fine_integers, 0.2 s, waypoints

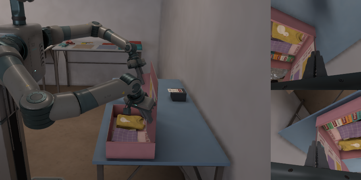R 710 -270 244, 36 45 -82, -79 62 -1, 3. L 710 275 243, 36 -45 -82, 79 62 0, 3. Base. Camera 620 -1260 752, 2 94 -34, 100 -1 3
71026,-27014,24397,-11279,23057,3491,274,70982,27482,24298,11263,23046,-3514,279,0,0,0

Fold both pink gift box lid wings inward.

70900,-26853,24392,-10926,23222,3389,420,70819,27365,24303,10867,23228,-3404,421,-4,-3,-2
